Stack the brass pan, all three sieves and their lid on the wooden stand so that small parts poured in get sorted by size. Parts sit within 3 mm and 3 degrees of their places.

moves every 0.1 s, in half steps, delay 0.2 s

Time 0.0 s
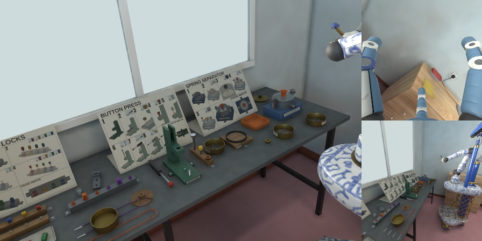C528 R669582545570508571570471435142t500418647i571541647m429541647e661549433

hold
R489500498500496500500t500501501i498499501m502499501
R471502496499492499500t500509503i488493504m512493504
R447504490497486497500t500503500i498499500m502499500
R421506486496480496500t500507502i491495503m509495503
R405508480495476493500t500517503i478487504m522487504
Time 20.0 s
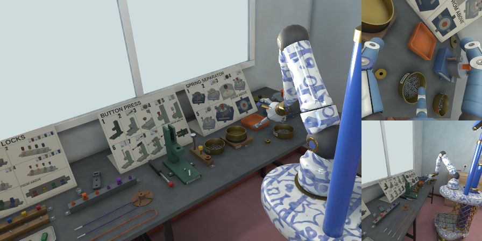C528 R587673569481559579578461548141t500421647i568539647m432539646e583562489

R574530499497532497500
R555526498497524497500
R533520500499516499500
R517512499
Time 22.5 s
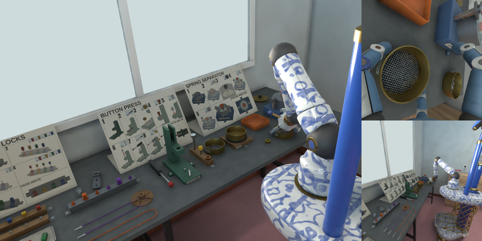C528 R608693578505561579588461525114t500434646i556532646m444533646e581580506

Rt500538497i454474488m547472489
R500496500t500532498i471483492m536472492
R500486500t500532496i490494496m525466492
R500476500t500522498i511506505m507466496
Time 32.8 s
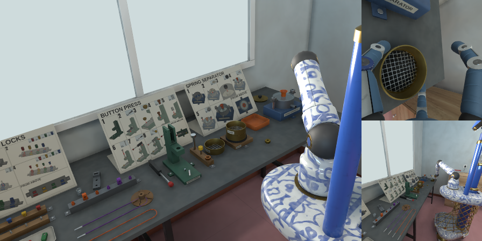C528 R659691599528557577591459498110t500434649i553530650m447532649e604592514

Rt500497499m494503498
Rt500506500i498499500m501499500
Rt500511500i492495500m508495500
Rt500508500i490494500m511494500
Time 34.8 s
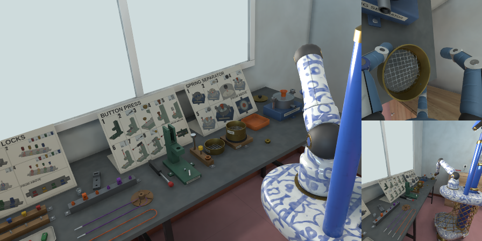C528 R659681599528557577591459498100t500436646i541524647m447533646e605584510

R499498499i503502500m506492500
R483490498500498500500t500506501m506493501
R464482495500494500500
R444474485500490500500e466470484
R428468473500488500500
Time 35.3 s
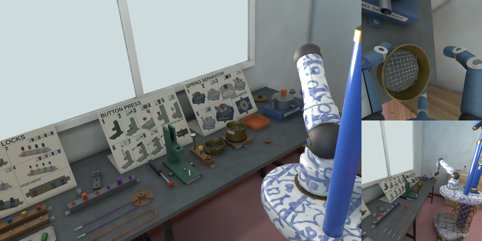C528 R656680599527557577591459499103t500436646i545526646m447533646e603582509

R416468468500486500500
R412468467500484500500
R409474467499484501500
R407480466499484501500
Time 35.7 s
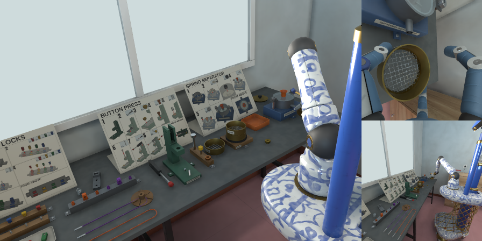C528 R642674594521557579591458506103t500436646i545526646m447533646e596575504

R406484464499484499500
R406486464500484500500e458472466
R406488464499484501500e461476465
R406488464499484501500
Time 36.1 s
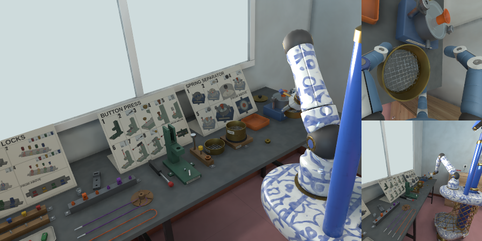C528 R619669585511557581589458518103t500436646i545526646m447533646e586565494

R406486464500484500500
R407486466500484500500
R407488466500484500500
R407488466500484500500
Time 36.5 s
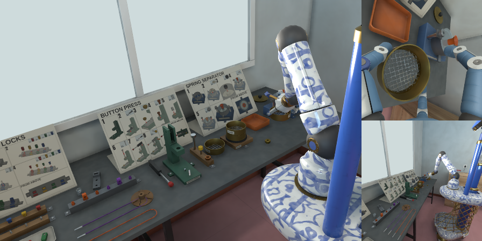C528 R598666577501557582586458528103t500436646i545526646m447533646e579560486

R406488464499484501500
R409492464499484501500
R413498465500484500500
R419502471500484500500e470498479
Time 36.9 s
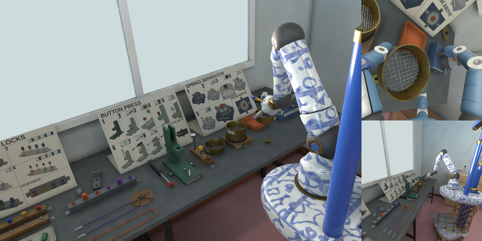C528 R577664569491558581583459538103t500436646i545526646m447533646e574556478

R439504478500488500500e477500487
R462504485500494500500e487500494
R483502493499496501500e494500498
Re499500499
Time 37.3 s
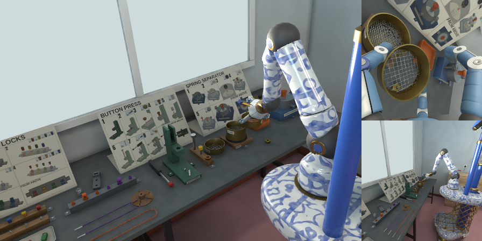C528 R563664564484557580579458545103t500436646i545526646m447533646e569556475

hold
hold
R484500509496500499500
R466502520490500499500
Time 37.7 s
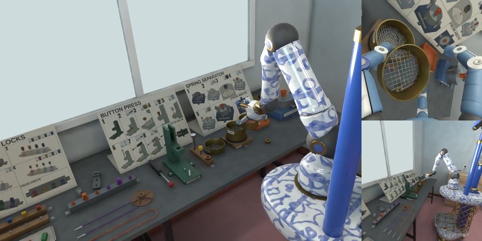C528 R560664563482558580578459547103t500436646i545526646m447533646e569556474

R448504529484500499500
R441504533482500500500
R451508531484498499500
R469512529490500499500
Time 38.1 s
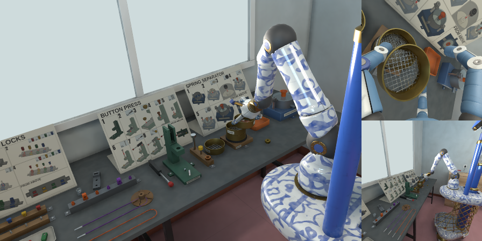C528 R553665566482563576578462550103t500436646i545526646m447533646e567557475

R484514524494500500500
R491514516
R498510511501500501500
R499506507
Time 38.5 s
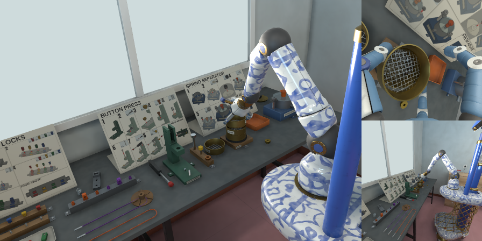C528 R545668573483570570578466553103t500436646i545526646m447533646e565560479

R500502503504500501500
R500502500507500501500
R499504499509500502500
R500504497509500502500
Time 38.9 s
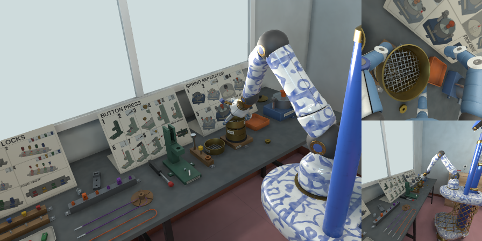C528 R545670574482568571578465552103t500436646i545526646m447533646e563562481

R501502499507500501500
R500502497507500501500
R500504497507500501500
R501504496507500501500
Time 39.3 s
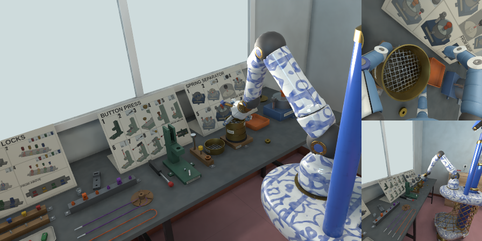C528 R545670574481563575578464550103t500436646i545526646m447533646e561563481

R500506497
R499506499t500504500m504495500
Rt500501500m501498500
Rt500499500m499499500
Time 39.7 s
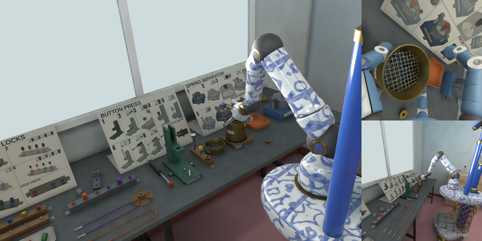C528 R545671573481560577578462549103t500436646i545526646m447534646e560564481

Rt500498500i501501500m498500500
Rt500497500i502501500
Rt500497500i503502500m498500500
Rt500495500i507504500m495501501
Rt500492500i515509500m489503501
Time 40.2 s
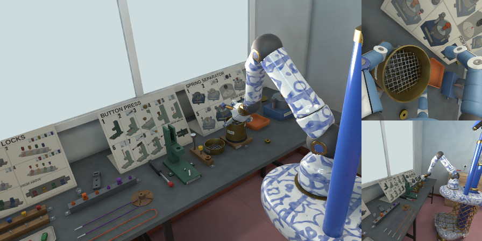C528 R545672573481560577578462549107t500434646i546527646m445536646e559565481

Ri515508500m488503500
Rt500497500i511506500m494501500
Rm501499500
Rm503498500
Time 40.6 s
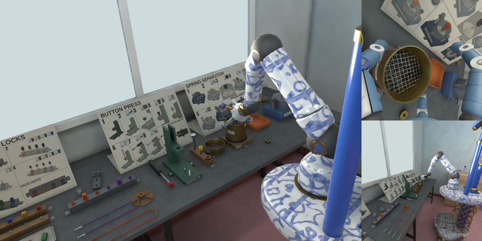C528 R545672573481560577578462549130t500426646i560535647m434539646e559565481

Rt500501500m503498500
hold
hold
R500482497
R498462490m499500500
